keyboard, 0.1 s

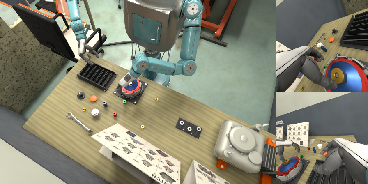R -277 801 622, 69 62 -37, -47 0 -88, 28, tips 15 17 124, 15 76 125, 6 43 74. L -77 875 461, 1 100 0, 80 0 59, 80, tips 22 9 123, 24 -86 125, 6 -86 126. Base. Camera 977, -1 90 44, 100 1 0

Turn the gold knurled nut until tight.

L> a7 w4 z9 thumb 0 -2 0
